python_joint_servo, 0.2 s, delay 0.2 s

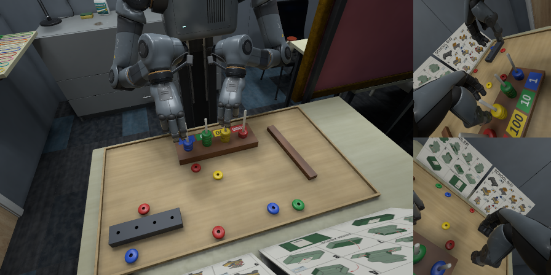R joints 12 27 -20 129 12 -97 35, 515 -190 198, -1 -2 -100, 100 -1 -1, 48, tips 17 15 123, 26 79 125, 6 79 125, -13 40 67. L joints 20 22 -50 125 9 -86 35, 458 -19 147, 1 1 -100, -88 48 -1, 36, tips 16 -20 124, 26 -73 125, 6 -72 125, -14 -43 56. Torso joints 704. Base. Camera 979 -208 631, -68 15 -72, 26 96 -4
right.servo_j([0.210, 0.480, -0.355, 2.258, 0.210, -1.690, 0.609])
right.gripper.move(0.048)
right.move_thumb(0.017, 0.015, 0.123)
right.move_index(0.026, 0.079, 0.125)
right.move_middle(0.006, 0.079, 0.125)
right.move_ring(-0.013, 0.040, 0.067)
left.servo_j([0.341, 0.384, -0.865, 2.175, 0.157, -1.502, 0.609])
left.gripper.move(0.036)
left.move_thumb(0.016, -0.020, 0.124)
left.move_index(0.026, -0.073, 0.125)
left.move_middle(0.006, -0.072, 0.125)
left.move_ring(-0.014, -0.043, 0.056)
torso.move(0.704)
base.move(0.000, 0.000, 0.000)

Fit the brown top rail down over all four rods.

right.servo_j([0.314, 0.452, -0.463, 2.198, 0.349, -1.601, 0.436])
right.move_thumb(0.017, 0.014, 0.123)
right.move_index(0.027, 0.078, 0.125)
right.move_middle(0.006, 0.080, 0.125)
left.servo_j([0.572, 0.301, -0.677, 2.238, 0.349, -1.818, 0.604])
left.gripper.move(0.053)
left.move_thumb(0.017, -0.012, 0.124)
left.move_index(0.027, -0.081, 0.125)
left.move_middle(0.006, -0.081, 0.125)
left.move_ring(-0.013, -0.040, 0.065)
